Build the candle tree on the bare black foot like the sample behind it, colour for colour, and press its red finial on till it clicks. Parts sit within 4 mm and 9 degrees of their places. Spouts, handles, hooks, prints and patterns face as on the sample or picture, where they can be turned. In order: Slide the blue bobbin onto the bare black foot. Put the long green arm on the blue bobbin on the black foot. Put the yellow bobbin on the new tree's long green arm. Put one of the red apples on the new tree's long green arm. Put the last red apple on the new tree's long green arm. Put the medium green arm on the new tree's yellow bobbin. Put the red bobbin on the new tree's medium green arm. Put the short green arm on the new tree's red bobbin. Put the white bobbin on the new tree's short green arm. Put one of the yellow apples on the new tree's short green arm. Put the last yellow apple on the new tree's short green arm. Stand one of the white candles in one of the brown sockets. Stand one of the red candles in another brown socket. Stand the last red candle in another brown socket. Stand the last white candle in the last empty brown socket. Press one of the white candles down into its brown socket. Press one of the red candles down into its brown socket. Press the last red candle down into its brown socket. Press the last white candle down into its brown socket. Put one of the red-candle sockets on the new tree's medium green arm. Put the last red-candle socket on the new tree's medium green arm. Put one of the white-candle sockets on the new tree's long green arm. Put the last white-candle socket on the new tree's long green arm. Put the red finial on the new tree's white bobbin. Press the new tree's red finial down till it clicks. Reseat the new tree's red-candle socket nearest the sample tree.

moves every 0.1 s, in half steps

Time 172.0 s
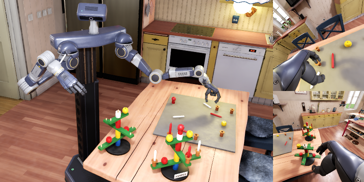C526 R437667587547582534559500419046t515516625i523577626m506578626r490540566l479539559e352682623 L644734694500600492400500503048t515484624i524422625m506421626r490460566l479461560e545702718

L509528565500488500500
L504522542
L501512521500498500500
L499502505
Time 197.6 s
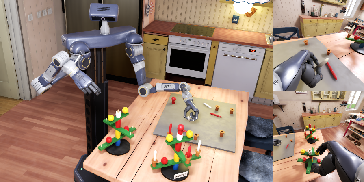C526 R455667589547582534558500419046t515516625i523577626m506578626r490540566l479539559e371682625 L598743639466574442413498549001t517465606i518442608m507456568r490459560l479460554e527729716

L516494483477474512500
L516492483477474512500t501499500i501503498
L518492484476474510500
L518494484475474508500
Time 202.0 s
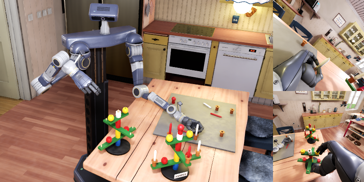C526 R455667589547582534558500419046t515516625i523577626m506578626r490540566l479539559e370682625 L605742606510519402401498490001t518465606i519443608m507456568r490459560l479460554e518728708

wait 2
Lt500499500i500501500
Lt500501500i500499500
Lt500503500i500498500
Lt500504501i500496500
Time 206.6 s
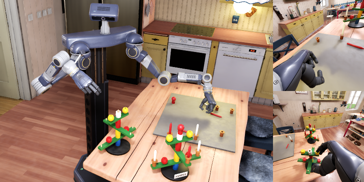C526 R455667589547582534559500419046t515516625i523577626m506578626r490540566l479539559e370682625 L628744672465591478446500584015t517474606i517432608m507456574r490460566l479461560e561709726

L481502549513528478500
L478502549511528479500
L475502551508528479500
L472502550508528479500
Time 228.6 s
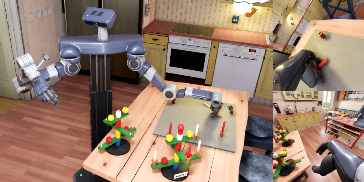C526 R410667560556582515527500404046t515516625i523577626m506578626r490540566l479539559e343682623 L650756679485598511445500417014t517473606i517433607m506456574r490460566l479461559e566708671

hold
L498506501i500499501
Lt501501500
Lt501496500i500503501
Li500504501
Lt500496500
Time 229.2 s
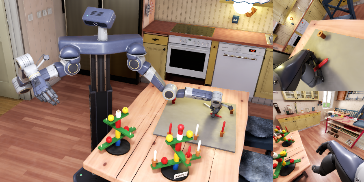C526 R410667560556582515527500404046t515516625i523577626m506578626r490540566l479539559e343682623 L650756680485598511445501417011t518471606i517434607m506456574r490460566l479461559e566708671

Lt500497500i500504501
Li500504501
Lt500498500i500504501
Lt500498500i500504501
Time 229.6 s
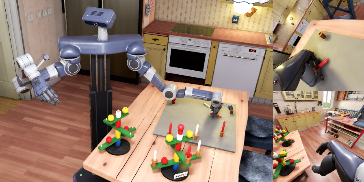C526 R410667560556582515527500404046t515516625i523577626m506578626r490540566l479539559e343682623 L650756680485598511445501416006t517468606i518438607m506457574r490460566l479461559e566708671

Lt500498500i500504501
Lt500497500i500504501
Li500504501
Lt500497500i500504501
Lt500500499i500501499
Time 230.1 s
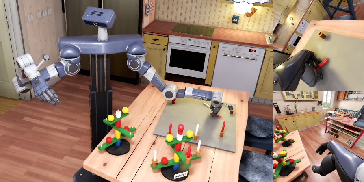C526 R410667560556582515527500404046t515516625i523577626m506578626r490540566l479539559e343682623 L650756680485598511445501416001t517465607i518441608m506457574r490460566l479461559e566708671

Lt501498498i501503498m500500497r500500497l500500498
hold
Lm500500497r500500497l501500497
Li500503500m500500497r500500497
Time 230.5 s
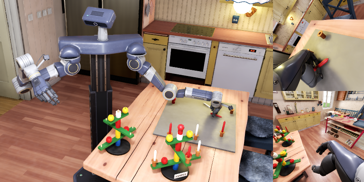C526 R410667560556582515527500404046t515516625i523577626m506578626r490540566l479539559e343682623 L650756680485598511445501416001t518465606i519442606m506456571r490460563l479461557e566708671

Lt500498499m500500497r500500497l500500498
Lm500500497r500500497l500500498
hold
L496502498m500500497r500499498l500499498
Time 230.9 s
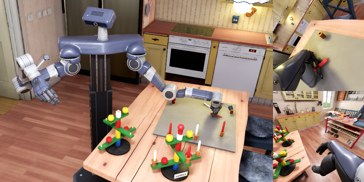C526 R410667560556582515527500404046t515516625i523577626m506578626r490540566l479539559e343682623 L650756680485598511445501416001t518465606i518442607m506456568r491460560l479461554e566708671

L495484496498502501500
L493466492496504498500
L485458479491510489500m500499499r499499499l500499499
L471462464486516481500t500498500i500502500m500499500r499499500l500499500
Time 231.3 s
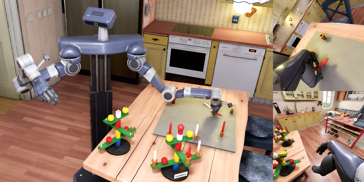C526 R411667560555582515527500404046t515516625i523577626m506578626r490540566l479539559e343682623 L649751677488599508442499419001t518465606i518442607m506456565r490459558l479460553e563712671

L467464457483520475500m500500501l500500501
L467464454481520476500m500500502r500500502
L473466456479520477500t500497499i501503499
L477468455478520479500i501504498
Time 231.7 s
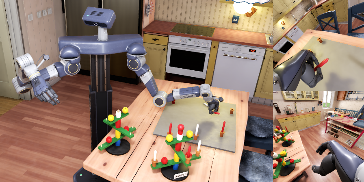C526 R410667560555582515527500404046t515516625i523577626m506578626r490540566l479539559e343682623 L643743666507600494430500429002t518465606i518442608m506456567r490459560l478459554e550723671

L480468456477520481500r500500499
L483468457477520481500i500503499r500499500
L485468456474520481500i500502499
L487468456475522482500m500500501r500500501l501500501
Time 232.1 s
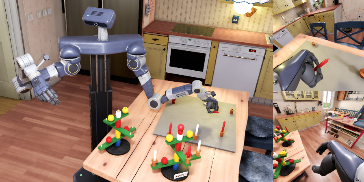C526 R411667560555582515527500404046t515516625i523577626m506578626r490540566l479539559e343682623 L639736655519595474420500440001t517465606i518442608m506456567r490458560l478460554e543728672

L490468457473520483500
L492470456472520484500
L495470456473520486500e487508510
L496470455473520486500
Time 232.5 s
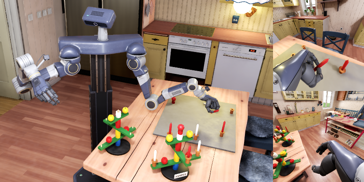C526 R410667560556582515527500404046t515516625i523577626m506578626r490540566l479539559e343682623 L637729644524585452411499454001t517465606i518442608m506456568r490459561l479460555e539730674

L499470456471520487500
L502470457471520487500
L505470457472520489500
L506472456471522492500
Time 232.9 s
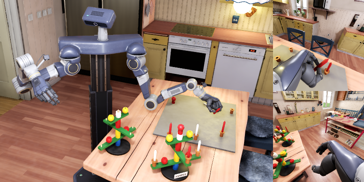C526 R410667560556582515527500404046t515516625i523577626m506578626r490540566l479539559e343682623 L637721633522570432405499468001t517465606i518442608m506456568r490459561l479460555e538731674

L511470456470522493500
L512470455470520493500
L514470454468520494500
L514472454469520495500
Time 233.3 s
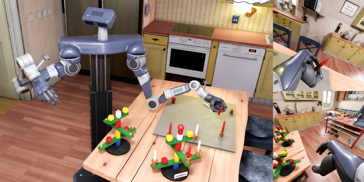C526 R411667560556582515527500404046t515516625i523577626m506578626r490540566l479539559e343682623 L640714621513551415401499485001t517465606i518442608m506456568r490459561l479460555e541729673

L517470455469520495500
L521470454468520498500
L522472456469518500500
L522474459471516499500
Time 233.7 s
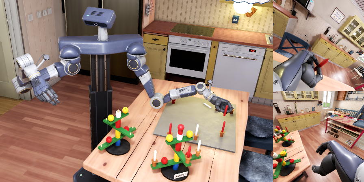C526 R411667560556582515527500404046t515516625i523577626m506578626r490540566l479539559e343682623 L644707610500530405400499500001t517465606i518442608m506456568r490459561l479460555e547725671

L517480466478514499500i501504498
L513486478487510501500i501503498
L504492491493504500500t500498499
hold
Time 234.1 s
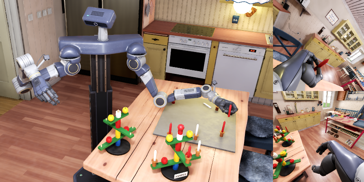C526 R411667560556582515527500404046t515516625i523577626m506578626r490540566l479539559e343682623 L646704604492519402400499508001t517465606i519443608m506456568r490459561l479460555e551721669

hold
hold
hold
hold
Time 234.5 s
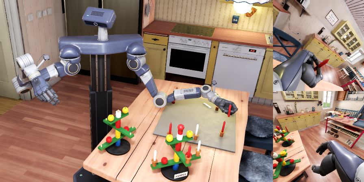C526 R411667560556582515527500404046t515516625i523577626m506578626r490540566l479539559e343682623 L646704604492518402400499508002t517466606i519443607m506456568r490459561l479460555e551722669

B499500503
B496500511
B491500523
B486500535
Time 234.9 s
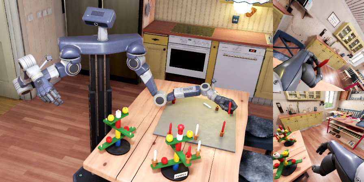C526 R416668560555582518532500405046t515516625i523577626m506578626r490540566l479539559e345682621 L649704616497519402400499503002t517466606i519443607m506456568r490459561l479460555e551722674

B482500546
B478500555
B475500563
B473500569
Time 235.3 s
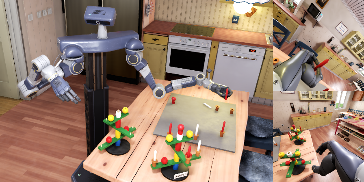C526 R437667566551582527548500412046t515516625i523577626m506578626r490540566l479539559e355682614 L657704663515518403401499485002t517466606i519443607m506456568r490459561l479460555e550722699

B472499572
B471499574
B471499575
B471499573
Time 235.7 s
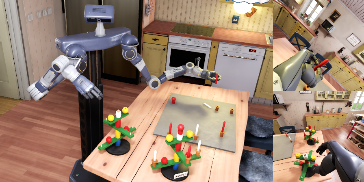C526 R462667578543582538567500426046t515516625i523577626m506578626r490540566l479539559e371682606 L654704722537518409407499463002t517466606i519443607m506456568r490459561l479460555e541722734

B473499569
B476500563
B479500555
B482500546
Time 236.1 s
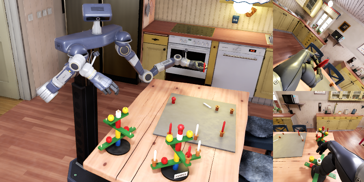C526 R479667592535582546579500439046t515516625i523577626m506578626r490540566l479539559e386682602 L641704769553518417416499446002t517466606i519443607m506456568r490459561l479460555e528722761

B486500536
B491500524
B495500512
B498502501
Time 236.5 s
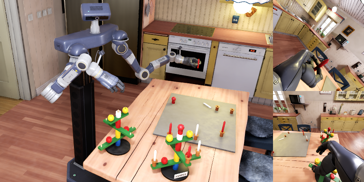C526 R484667597532582548583500444046t515516625i523577626m506578626r490540566l479539559e393682601 L635704784558518421419499441002t517466606i519443607m506456568r490459561l479460555e521722771

B497507491
B494514482
B490522474
B487529466
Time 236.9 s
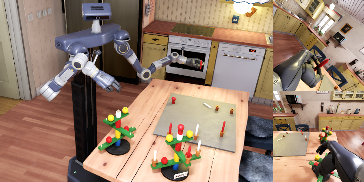C526 R478668601535582546579500439046t515516625i523577626m506578626r490540566l479539559e387682609 L639703778553519417416500446002t517466606i519443607m506456568r490459561l479460555e524722772

Lt501497499i500502499 B484536458
B482541451
B480546445
B478551439
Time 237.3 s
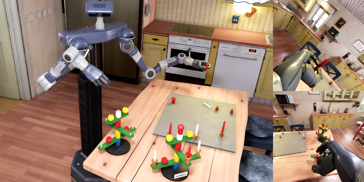C526 R462667616542582540569500427046t515516625i523577626m506578626r490540566l479539559e375682636 L650704765539518410408499460002t518466606i519443607m506456568r490459561l479460555e534722777

B477556434
L500500504498500501500 B476559431
B475561428
B475563425
